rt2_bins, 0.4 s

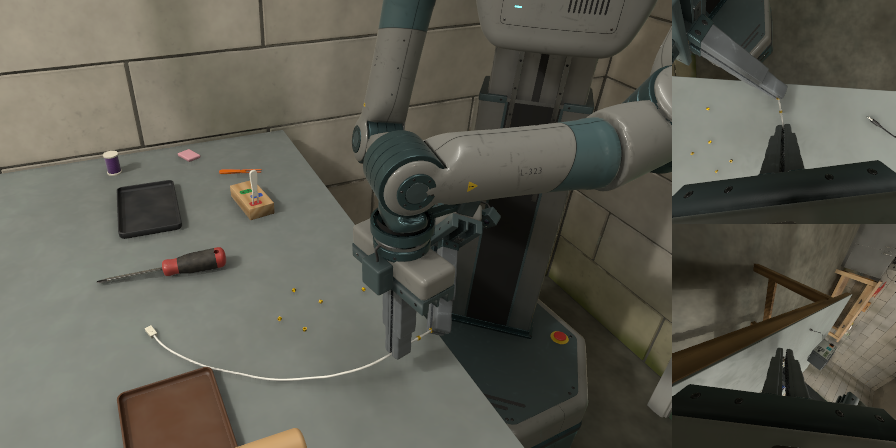R 586 -84 42, 85 15 -50, 39 47 80, 5. L 648 -127 48, -5 4 -100, 60 80 0, 3. Camera 1155 -46 583, -78 -26 -56, -32 95 1

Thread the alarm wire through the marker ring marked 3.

0 128 128 128 128 128 128 244 121 133 128 128 129 128 244
